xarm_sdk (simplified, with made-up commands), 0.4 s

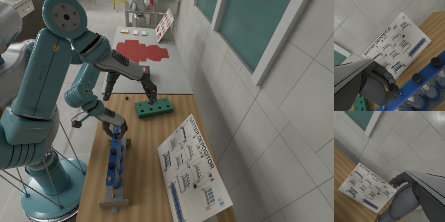R 553 -250 543, 0 0 -100, 100 0 0, 96, tips 15 -12 123, 21 106 124, 4 106 125. L 484 -147 254, 0 0 -100, -100 -3 0, 14, tips 15 -31 124, 24 -61 125, 6 -59 125. Base. Camera 584 -625 856, 14 71 -69, 99 -10 11
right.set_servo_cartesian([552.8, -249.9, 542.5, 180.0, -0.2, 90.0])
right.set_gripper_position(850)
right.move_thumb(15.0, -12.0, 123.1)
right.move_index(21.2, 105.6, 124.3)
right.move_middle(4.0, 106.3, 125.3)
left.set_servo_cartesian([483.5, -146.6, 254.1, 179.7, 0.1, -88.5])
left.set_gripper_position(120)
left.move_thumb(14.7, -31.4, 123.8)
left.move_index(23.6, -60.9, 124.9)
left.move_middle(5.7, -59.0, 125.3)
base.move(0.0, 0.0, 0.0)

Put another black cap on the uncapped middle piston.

right.set_servo_cartesian([553.0, -249.6, 542.5, 180.0, -0.2, 90.0])
left.set_servo_cartesian([477.1, -149.2, 251.0, 179.7, 0.1, -88.6])
left.set_gripper_position(1)
left.move_thumb(14.8, -42.5, 120.8)
left.move_index(22.6, -54.9, 123.1)
left.move_middle(5.7, -54.0, 122.9)
base.move(0.3, 0.1, 0.0)
